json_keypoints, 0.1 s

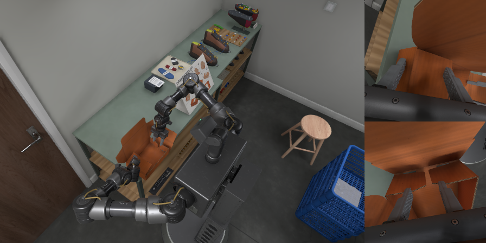R 468 -118 81, -2 25 -97, -100 -4 1, 49. L 496 105 94, 55 -45 -71, 3 -84 55, 70. Base. Camera -88 520 1443, 31 -52 -80, -81 -58 6
{"right": {"points": [470.1, -147.4, 197.7, 502.4, -116.7, 81.1, 433.8, -119.1, 81.7]}, "left": {"points": [430.4, 158.9, 178.9, 497.1, 67.8, 118.3, 494.6, 143.2, 69.1]}, "base": [0.0, 0.0, 0.000]}

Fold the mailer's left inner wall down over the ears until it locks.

{"right": {"points": [473.3, -148.4, 190.7, 505.5, -118.1, 73.8, 435.8, -120.5, 74.8]}, "left": {"points": [432.7, 137.5, 174.4, 498.8, 61.8, 96.5, 496.1, 139.3, 64.2]}}
